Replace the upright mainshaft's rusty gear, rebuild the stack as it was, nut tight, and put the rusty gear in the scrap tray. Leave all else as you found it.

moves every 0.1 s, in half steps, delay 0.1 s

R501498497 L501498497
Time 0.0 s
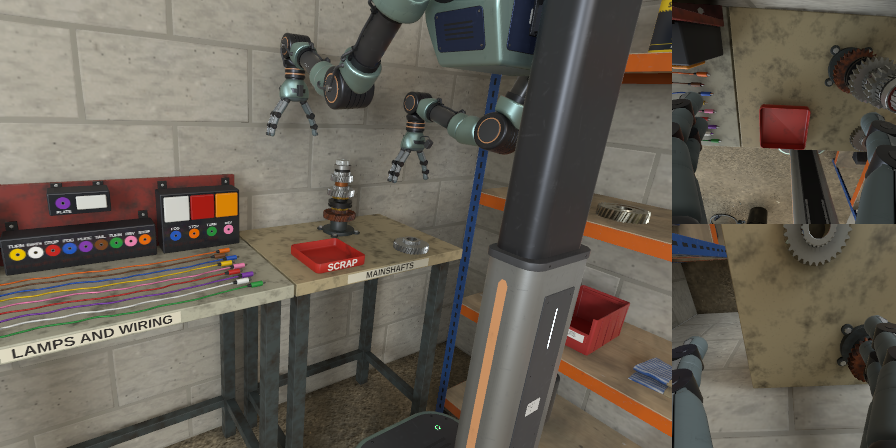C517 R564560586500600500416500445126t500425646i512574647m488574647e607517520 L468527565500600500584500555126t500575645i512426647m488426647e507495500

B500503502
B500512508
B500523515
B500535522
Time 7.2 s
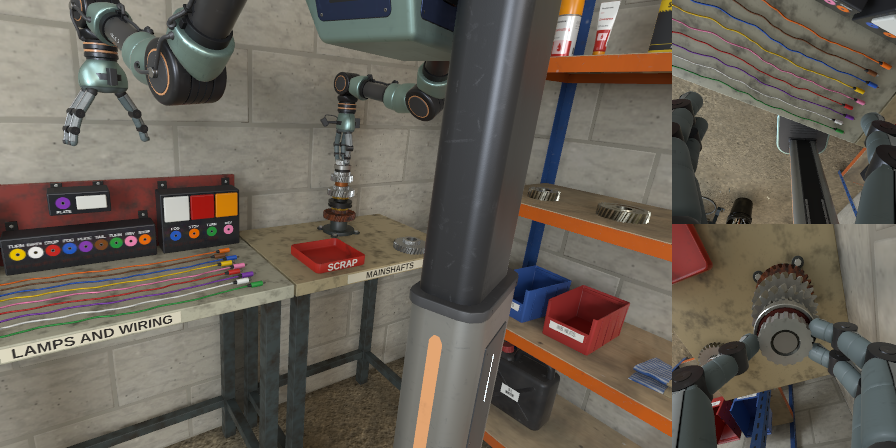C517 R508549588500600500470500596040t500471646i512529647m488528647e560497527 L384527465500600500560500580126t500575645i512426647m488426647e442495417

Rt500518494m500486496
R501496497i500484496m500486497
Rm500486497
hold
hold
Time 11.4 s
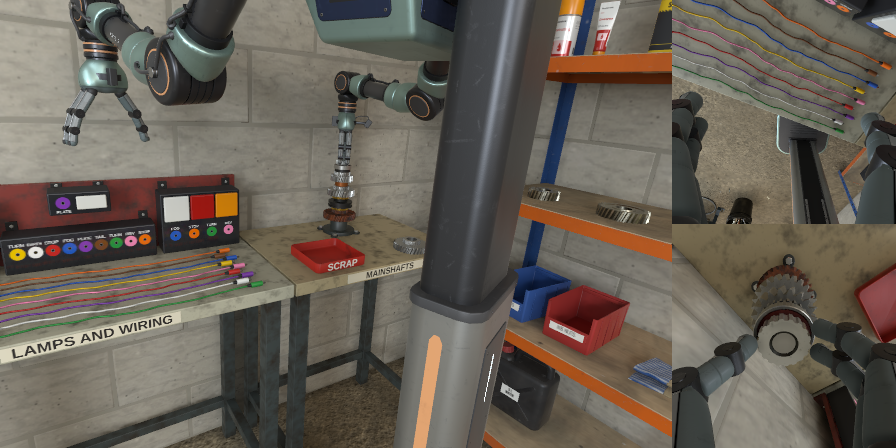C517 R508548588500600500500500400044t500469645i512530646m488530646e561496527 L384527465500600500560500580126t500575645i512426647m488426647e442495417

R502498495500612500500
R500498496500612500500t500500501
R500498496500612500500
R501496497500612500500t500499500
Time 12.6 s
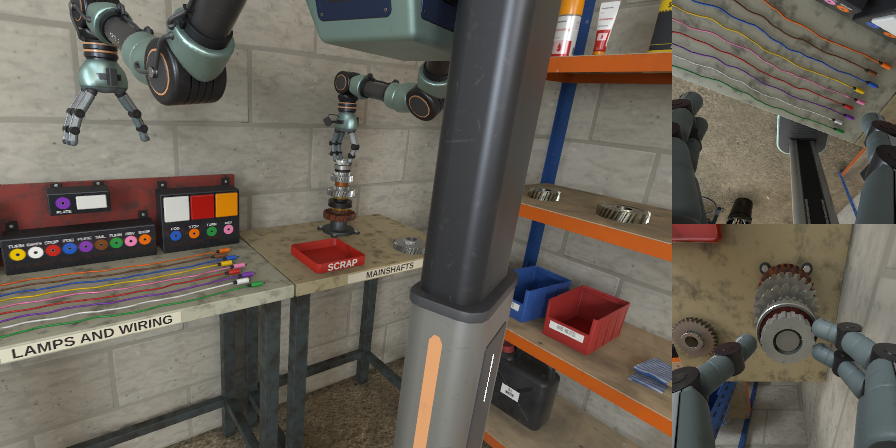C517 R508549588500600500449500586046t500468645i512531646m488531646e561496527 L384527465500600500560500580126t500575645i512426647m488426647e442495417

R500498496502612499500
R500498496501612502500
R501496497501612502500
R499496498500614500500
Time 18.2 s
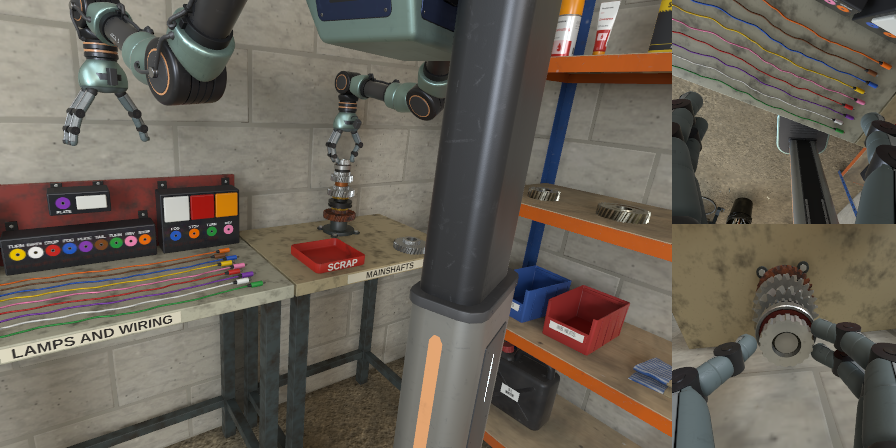C517 R508549588500600500413500450045t500468645i512530646m488531646e561496528 L384527465500600500560500580126t500575645i512426647m488426647e442495417

R502498495500612500500
R501498497500612500500
R501496497500612500500
R500496496500614500500
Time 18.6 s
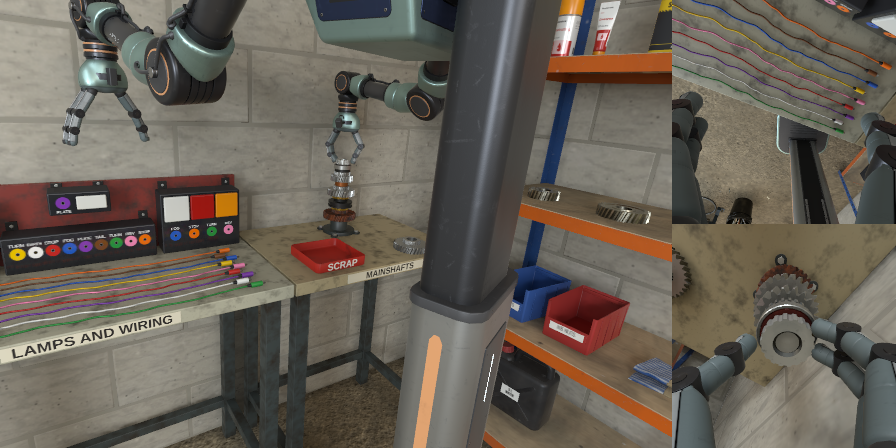C517 R508549588500600500408500539045t500468646i512530646m488531646e561496527 L384527465500600500560500580126t500575645i512426647m488426647e442495417

R500498496500612500500
R500498496502610499500
R501498497502612499500
R501498497500614500500
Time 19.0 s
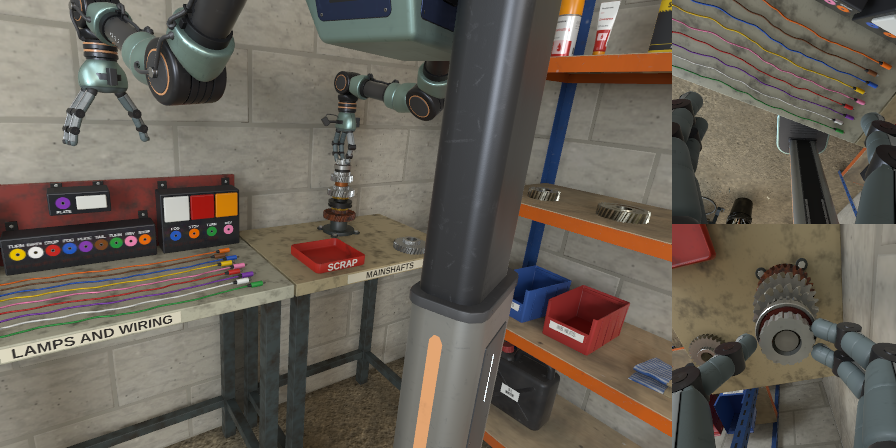C517 R508549588500600500468500595045t500468646i512531646m488531646e560496527 L384527465500600500560500580126t500575645i512426647m488426647e442495417

R501496497500610500500
R500496496500612500500
R500498496501614502500
R501498497502610499500
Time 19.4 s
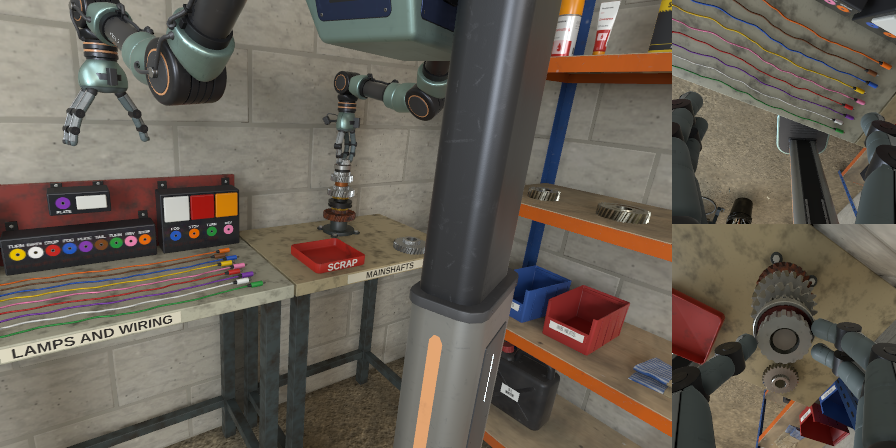C517 R508549588500600499550500587045t500468646i512531646m488531646e560496527 L384527465500600500560500580126t500575645i512426647m488426647e442495417

R501498497502614499500
R499498498500612500500
R501498497500610500500
R501496497500610500500t500501500i500496501m500496501
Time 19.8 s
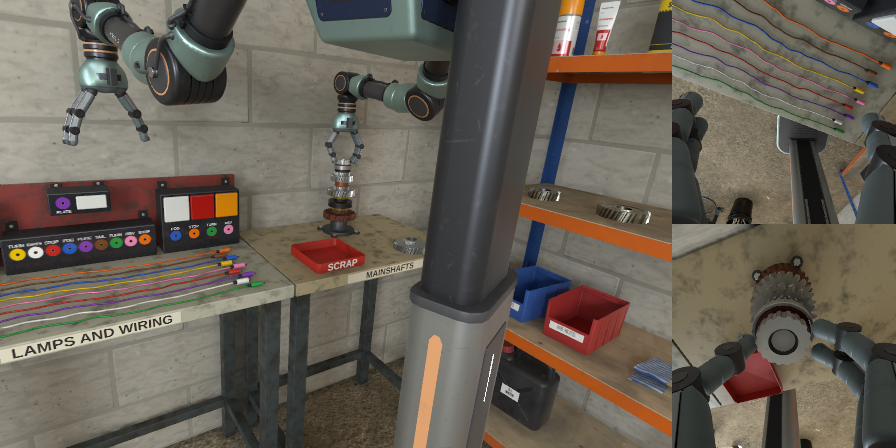C517 R508549588500600500598500521046t500468646i512531646m488531646e560496527 L384527465500600500560500580126t500575645i512426647m488426647e442495417

R501498497500612500500
R501498497502586499500i500496500m500495500
R501498497502542499500i500494500m500494500
Rt500504499i500497499m500497499
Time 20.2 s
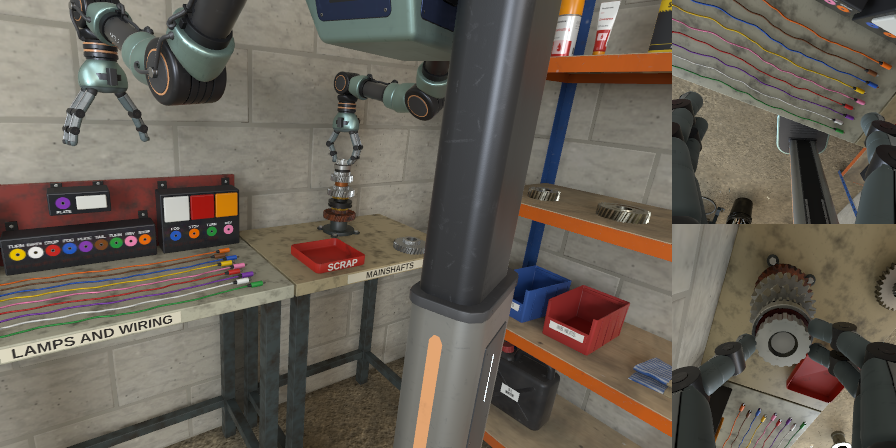C517 R508549588500600500585500448042t500468646i512527647m488527647e560496527 L384527465500600500560500580126t500575645i512426647m488426647e442495417

Rt500514496i500491497m500491497
R501496497t500524492i500484495m500484495
R501496497500474500500t500527490i500481494m500481494
R502494495500430500500
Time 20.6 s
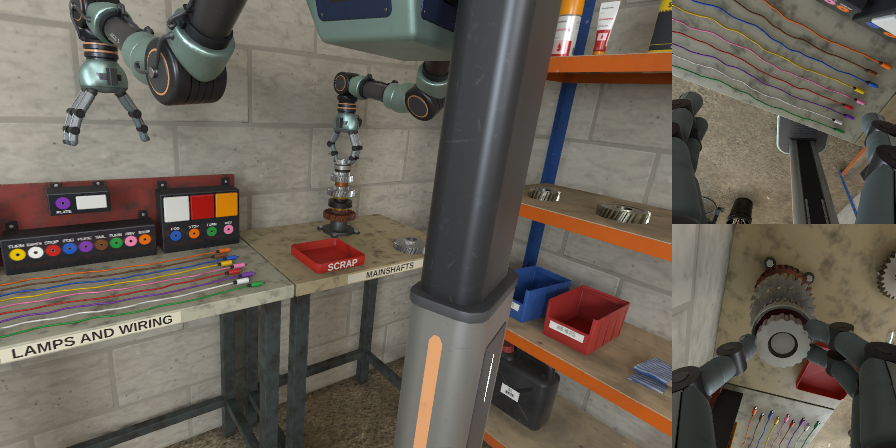C517 R508549588500600500582500443037t500471645i512525646m488525646e560496527 L384527465500600500560500580126t500575645i512426647m488426647e442495417

R502494495500398500500i500480494m500481494
R502494495500388500500
R502494495501386502500
R502494495501390502500
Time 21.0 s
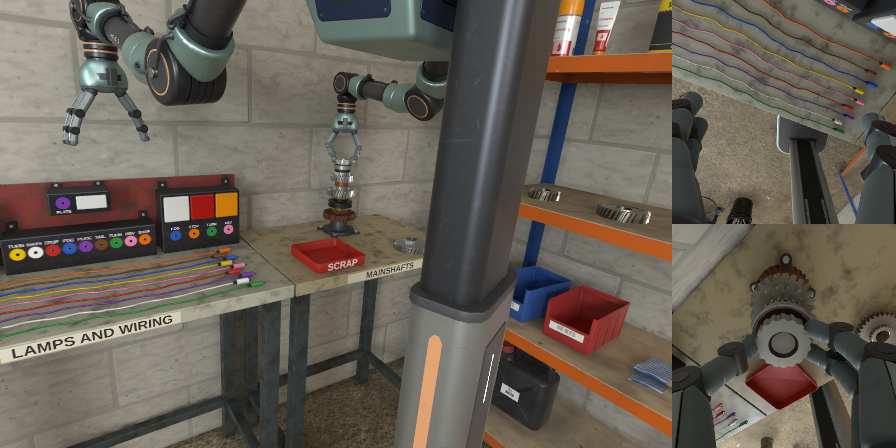C517 R508549588501600500600499506036t500471645i512525646m488524646e560496527 L384527465500600500560500580126t500575645i512426647m488426647e442495417

R502494495500390500500
R503494494500386500500
R503494494500388500500
R503494494500386500500
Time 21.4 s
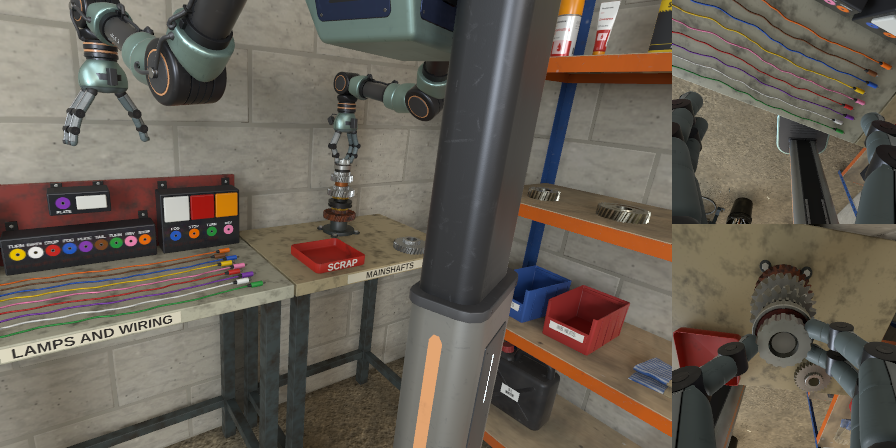C517 R508549588500600500563500577036t500472645i512525646m488525646e560497527 L384527465500600500560500580126t500575645i512426647m488426647e442495417

R503494494499386498500
R503494494499390498500
R503494494498388501500
R505494493498386501500
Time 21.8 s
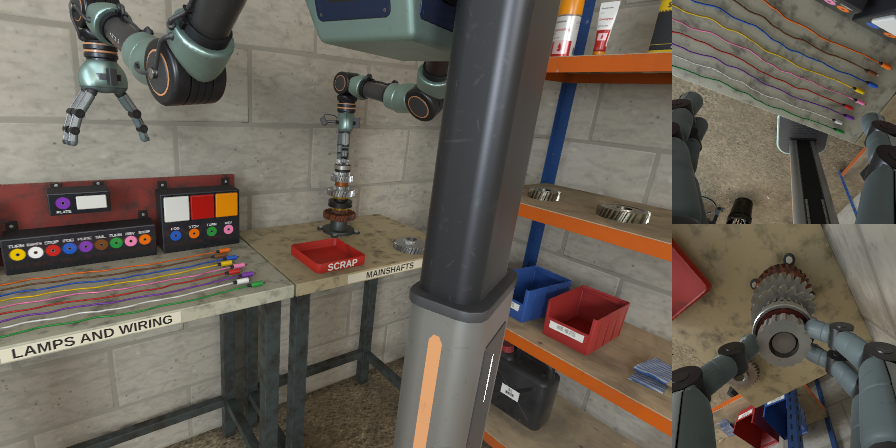C517 R508549588500600501485499599036t500472645i512525646m488525646e560497527 L384527465500600500560500580126t500575645i512426647m488426647e442495417

R506496494499388498500
R506496494499388498500
R504494495499390498500
R504496495500388500500
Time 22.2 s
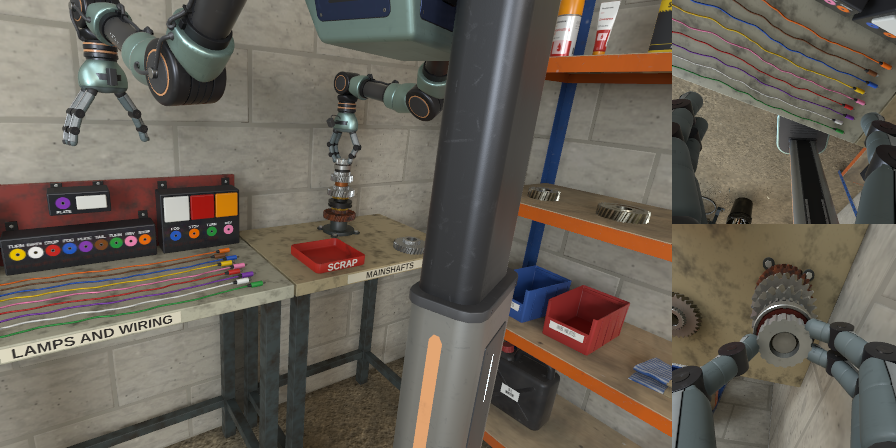C517 R508549588500600500422500563036t500472645i512525646m488525646e561496527 L384527465500600500560500580126t500575645i512426647m488426647e442495417

R504496495500388500500
R504494495499386498500
R505494497501390497500
R505496497501388497500
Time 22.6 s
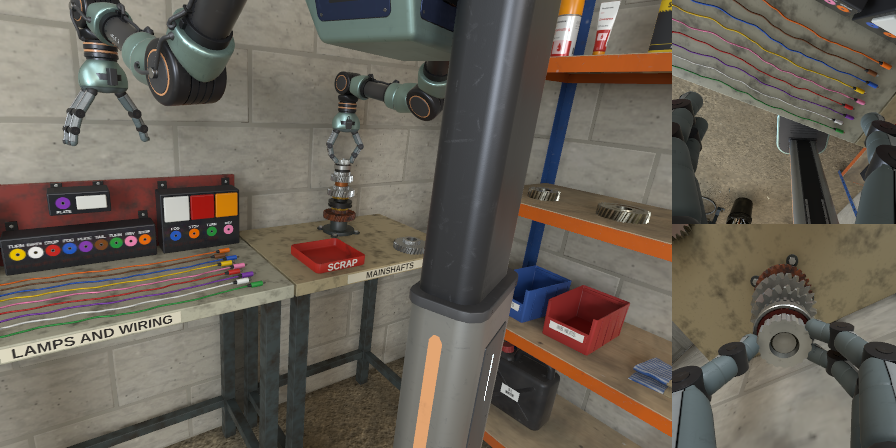C517 R508549588499600500401499485036t500472645i512525646m488525646e561496527 L384527465500600500560500580126t500575645i512426647m488426647e442495417

R504494495500386500500
R504494495500386500500
R504496498502388499500
R503494496502388499500
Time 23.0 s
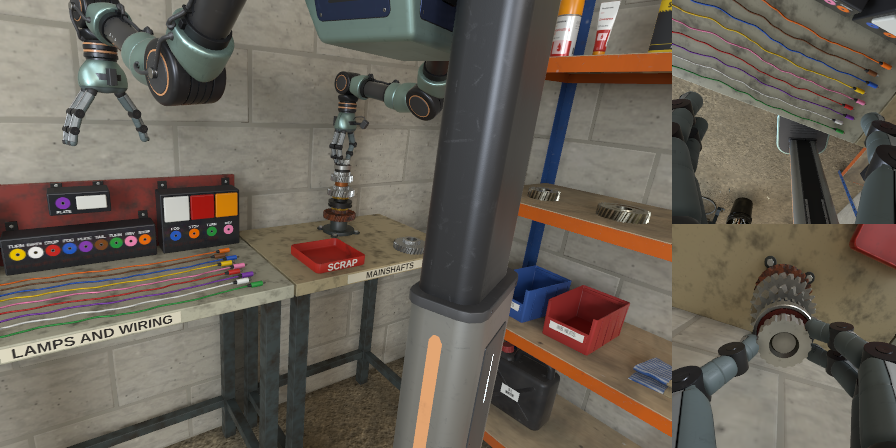C517 R508549588499600499454499411036t500472645i512525646m488525646e561496528 L384527465500600500560500580126t500575645i512426647m488426647e442495417

R503494496502390499500t500513496i500489497m500489497
R503496496502388499500t500501500i500500501m500500501
R503496496502410499500t500499500i500502500m500502500
R503496496500456500500t500498500i500503500m500503500
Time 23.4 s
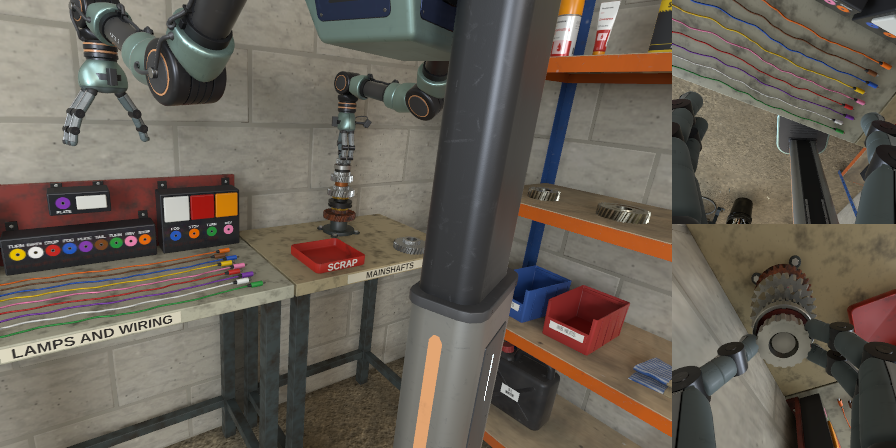C517 R508549588500600500534500406037t500471645i512525647m488525647e560496528 L384527465500600500560500580126t500575645i512426647m488426647e442495417

R503496496500514500500t500498499i500503499m500503499
R501496497500568500500
R501498497502602499500m500501500
R501498497502612499500
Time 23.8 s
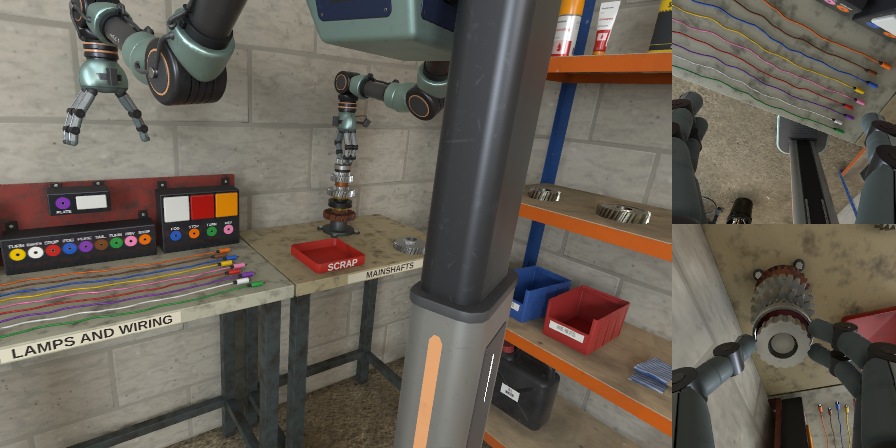C517 R508548588500600499540500408043t500468645i512528646m488528646e560496528 L384527465500600500560500580126t500575645i512426647m488426647e442495417

R502496495500610500500t500501500i500502500m500502500
R503496496500614500500
R501498497500612500500t500501501
R501498497501610502500t500500501
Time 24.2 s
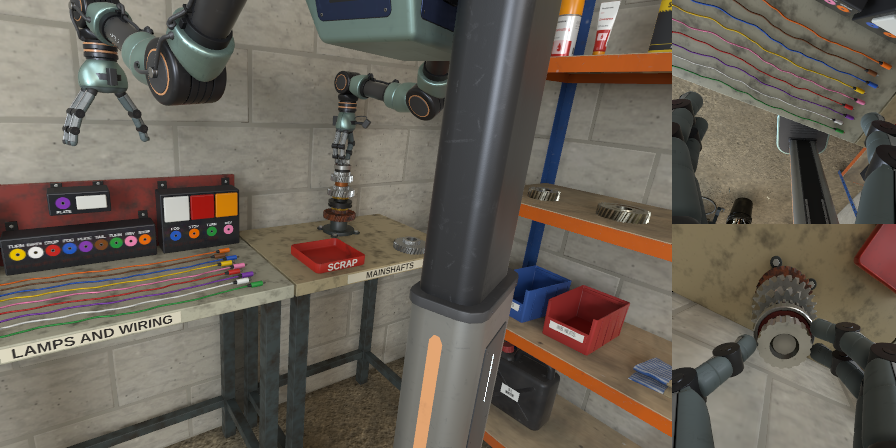C517 R508548588500600500450500413045t500468644i512530646m488530646e560496528 L384527465500600500560500580126t500575645i512426647m488426647e442495417

R500496496500612500500
R502496495500612500500
R500496496502610499500
R503498496500610500500
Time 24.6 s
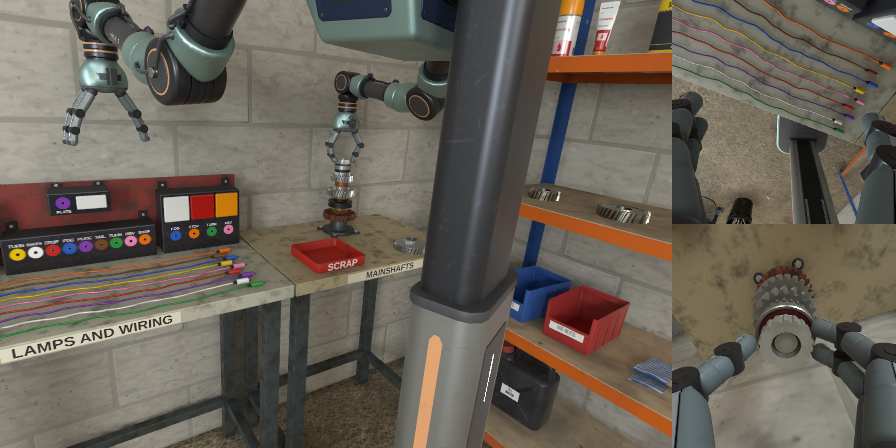C517 R508549588500600500402500479045t500468645i512531646m488531646e561496527 L384527465500600500560500580126t500575645i512426647m488426647e442495417

R501496497500614500500
R501496497500610500500
R500498496500612500500
R500498496500612500500
